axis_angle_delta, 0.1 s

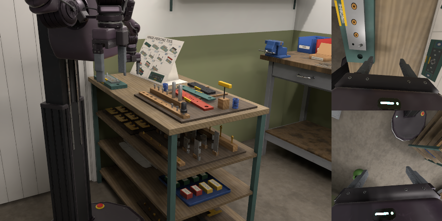R 338 -370 1157, 0 0 -100, 0 100 0, 110. L -106 674 899, -1 1 -100, 64 77 1, 76. Base. Camera 781 -1169 1361, -32 89 -33, 94 34 1

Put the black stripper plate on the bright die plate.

right position: 0.0 0.0 0.0; rotation: 0.75 0.66 0.11 0.1
left position: 6.1 0.1 -0.2
base: 0.0 0.0 0.0
